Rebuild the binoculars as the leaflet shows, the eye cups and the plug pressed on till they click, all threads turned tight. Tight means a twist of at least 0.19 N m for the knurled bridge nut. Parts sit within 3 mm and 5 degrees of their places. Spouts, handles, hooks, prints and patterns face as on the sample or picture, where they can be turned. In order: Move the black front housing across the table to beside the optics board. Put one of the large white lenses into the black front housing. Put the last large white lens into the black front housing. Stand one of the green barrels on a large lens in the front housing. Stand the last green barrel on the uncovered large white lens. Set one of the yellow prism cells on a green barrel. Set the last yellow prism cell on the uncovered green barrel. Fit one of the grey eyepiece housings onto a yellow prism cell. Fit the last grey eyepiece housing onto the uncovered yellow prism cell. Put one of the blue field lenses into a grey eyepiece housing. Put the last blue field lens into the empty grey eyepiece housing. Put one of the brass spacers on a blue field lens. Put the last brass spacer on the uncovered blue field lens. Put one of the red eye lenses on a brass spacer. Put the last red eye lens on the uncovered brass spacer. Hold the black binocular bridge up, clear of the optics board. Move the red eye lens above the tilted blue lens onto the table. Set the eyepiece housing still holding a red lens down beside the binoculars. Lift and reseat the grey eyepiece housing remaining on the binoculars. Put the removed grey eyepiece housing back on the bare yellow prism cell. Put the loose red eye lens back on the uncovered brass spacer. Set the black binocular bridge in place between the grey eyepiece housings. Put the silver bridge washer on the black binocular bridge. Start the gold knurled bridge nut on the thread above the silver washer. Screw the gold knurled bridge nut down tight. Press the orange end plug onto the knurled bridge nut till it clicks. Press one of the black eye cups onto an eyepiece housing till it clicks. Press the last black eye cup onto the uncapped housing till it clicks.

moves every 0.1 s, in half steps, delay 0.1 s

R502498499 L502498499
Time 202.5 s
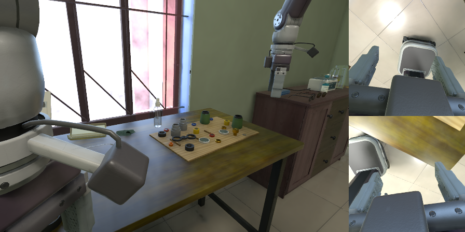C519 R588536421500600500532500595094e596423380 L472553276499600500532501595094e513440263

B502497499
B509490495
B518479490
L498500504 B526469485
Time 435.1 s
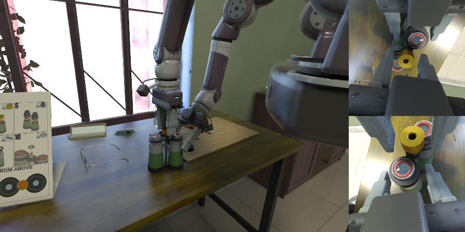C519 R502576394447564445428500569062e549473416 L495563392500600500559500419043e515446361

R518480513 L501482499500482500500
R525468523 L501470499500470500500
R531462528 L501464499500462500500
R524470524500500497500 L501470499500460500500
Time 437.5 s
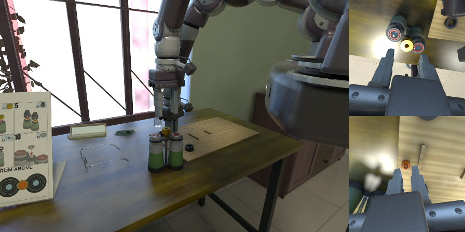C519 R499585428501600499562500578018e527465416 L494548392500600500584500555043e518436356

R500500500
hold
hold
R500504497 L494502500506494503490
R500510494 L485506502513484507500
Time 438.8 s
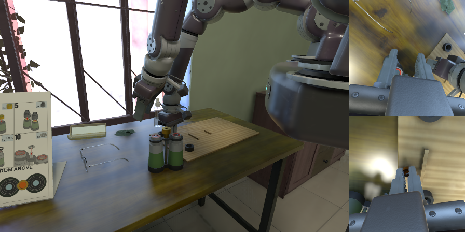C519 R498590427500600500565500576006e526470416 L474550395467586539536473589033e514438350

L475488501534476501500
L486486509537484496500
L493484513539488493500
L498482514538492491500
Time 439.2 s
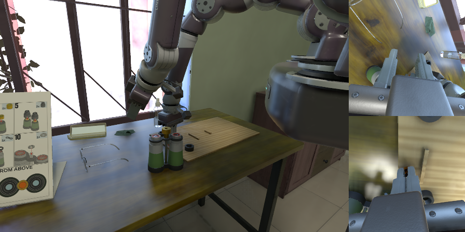C519 R498590427500600500565500576006e526470416 L469548396460574554521451584033e511440348

L502488510525496493500
Re489496503 Le496506496
hold
L503498500501500501500
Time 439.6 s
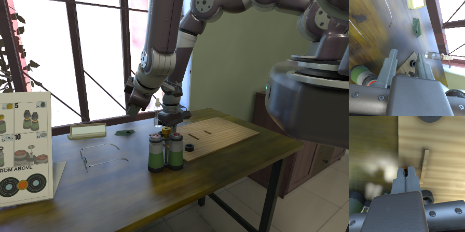C519 R498590427500600500565500576006e525469417 L469546398461567563517438577033e508442346

R501490499 L503490506514500497500
R501474499 L506478514534500490500
R501456499 L512470516543502485500
R501444499 L518466516546508482500
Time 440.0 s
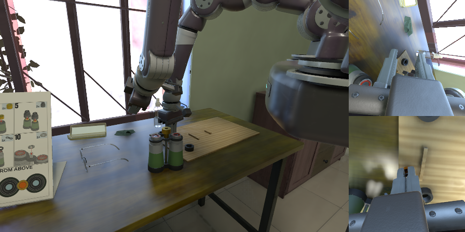C519 R498587427500600500565500576006e525467417 L469543400464559572514427567033e507443345

R499448501501502501500 L523464513545512484500
R497462506503506506500 L526464510542516484500
R488478516505516518500 L530464506539518484500
R474484528510530531500 L533464503538522486500
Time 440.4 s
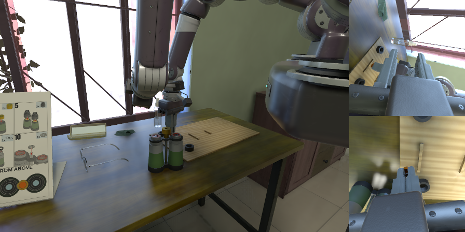C519 R497578428496600501567501574006e527458416 L474536403477538590508409541033e502447341

R469484537512536538500 L538468497533524487500
R472480534510536539500 L538470491528526490500
R475478534507534539500 L541474488525528490500
R475472534506534541500 L547476481524532492500
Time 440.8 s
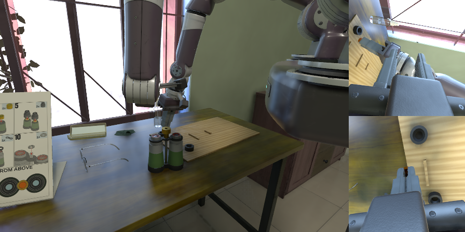C519 R491575435472595512581516556006e530455418 L482530402496519598504402519033e497452338

R474468531503534544500 L557480474521538492500
R471464520493528546500 L562484465518542492500
R469464501485518546500 L563490460514544494500
R467460486477510546500 L559496459510542498500
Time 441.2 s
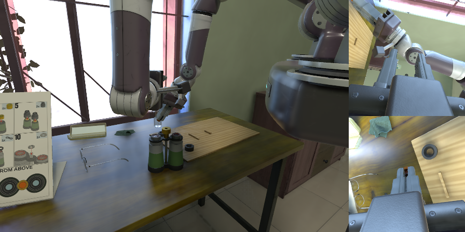C519 R485568441448583519582543537006e533454420 L493526396523504597501400504033e493456334

R468456476472502545500 L551502462506538500500
R472452469471496544500 L536502470503528500500
R474448466471492544500 L523502481503518500500
R480442460469488542500 L512500492
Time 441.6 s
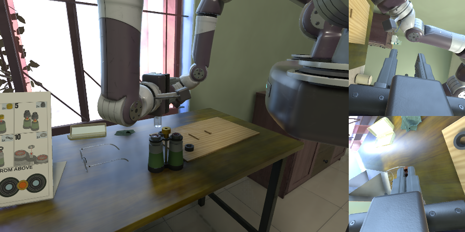C519 R478559436424565506564572524006e536454424 L502526389545500589500400500033e490459331

R487436455468482544500
R495432449468474544500
R507428442469468542500
R521428435469460540500
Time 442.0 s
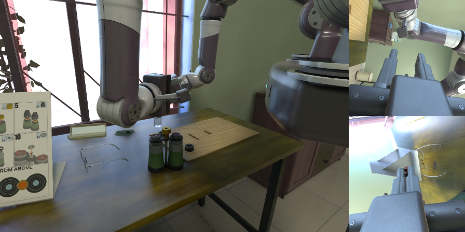C519 R476545426409538482537592512006e539455429 L503527389546500589500400500033e489460331

R535428429470454538500
R555434423476444535500
R573442420481436529500
R587458425488434522500
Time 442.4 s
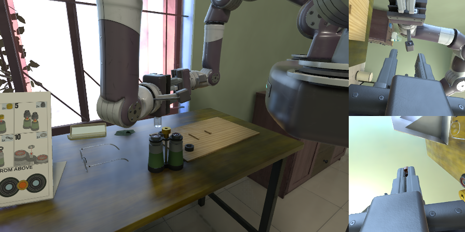C519 R485531411415510447511599502006e542458434 L503527389546500589500400500033e489460331

R592474432494436516500
R583486448498444511500
R568494462502456507500
R547500475503470503500
